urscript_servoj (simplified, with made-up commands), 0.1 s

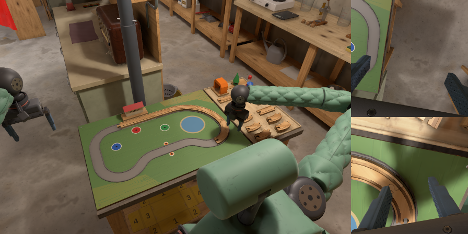R joints 118 73 -114 130 97 -87 -60, 567 -363 73, 0 0 -100, -91 -41 0, 54. L joints 139 70 -110 107 113 -110 38, 618 485 363, 0 0 -100, -1 100 0, 110. Torso joints 445. Base. Camera -121 265 965, 67 -29 -68, -41 -91 -2
right: servoj([2.0529, 1.2790, -1.9953, 2.2702, 1.6926, -1.5134, -1.0393])
right: rq_move(129)
left: servoj([2.4183, 1.2264, -1.9166, 1.8596, 1.9716, -1.9218, 0.6660])
left: rq_move(0)
set_torso([0.445])
set_base([0.000, 0.000, 0.0000])

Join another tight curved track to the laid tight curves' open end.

right: servoj([2.0647, 1.3877, -1.9938, 2.2362, 1.6725, -1.5665, -1.0814])
set_base([0.000, 0.000, 0.0002])
